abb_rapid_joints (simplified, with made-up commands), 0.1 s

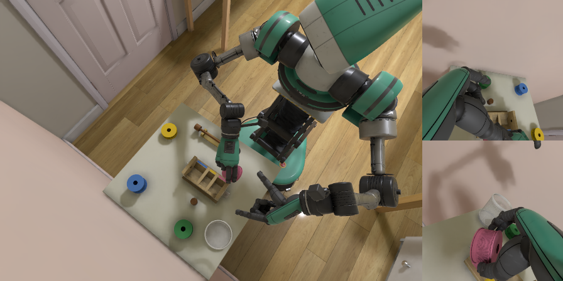R joints 69 35 -51 114 52 -70 32, 529 0 1028, 18 21 -96, 80 54 27, 59, tips 15 10 125, 24 84 125, 6 85 125, -10 42 56, -22 42 51. L joints 82 39 -34 92 -101 79 -97, 593 100 1216, 2 -88 -48, -94 -18 30, 72, tips 15 12 123, 16 -105 124, 6 -44 75, -10 -40 66, -22 -39 60. Torso joints 229. Camera 738 100 1885, -26 -25 -93, -68 73 -1
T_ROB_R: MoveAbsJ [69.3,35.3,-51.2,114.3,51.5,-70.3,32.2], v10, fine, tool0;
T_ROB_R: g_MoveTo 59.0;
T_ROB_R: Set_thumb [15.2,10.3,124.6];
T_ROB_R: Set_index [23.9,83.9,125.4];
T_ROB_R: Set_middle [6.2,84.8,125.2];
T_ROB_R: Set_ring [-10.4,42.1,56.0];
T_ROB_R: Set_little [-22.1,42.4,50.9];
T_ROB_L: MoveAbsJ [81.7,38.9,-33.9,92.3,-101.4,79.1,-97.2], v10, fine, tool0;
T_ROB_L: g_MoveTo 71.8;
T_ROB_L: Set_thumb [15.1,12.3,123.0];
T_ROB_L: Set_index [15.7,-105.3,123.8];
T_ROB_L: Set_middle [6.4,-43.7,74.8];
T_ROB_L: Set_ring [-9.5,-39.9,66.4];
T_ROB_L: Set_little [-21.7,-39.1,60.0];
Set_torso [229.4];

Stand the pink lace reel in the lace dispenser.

T_ROB_R: MoveAbsJ [67.8,35.0,-47.9,110.6,54.4,-68.3,35.3], v150, fine, tool0;
T_ROB_R: g_MoveTo 44.1;
T_ROB_R: Set_thumb [16.2,32.2,122.1];
T_ROB_R: Set_index [23.4,74.8,125.1];
T_ROB_R: Set_middle [5.6,72.3,123.1];
T_ROB_R: Set_ring [-10.6,42.3,55.9];
T_ROB_R: Set_little [-21.7,42.4,50.7];
T_ROB_L: g_MoveTo 71.5;
T_ROB_L: Set_thumb [15.0,12.0,123.1];
T_ROB_L: Set_index [15.6,-105.5,124.2];
T_ROB_L: Set_middle [6.5,-43.7,74.6];
T_ROB_L: Set_little [-21.5,-39.1,59.9];
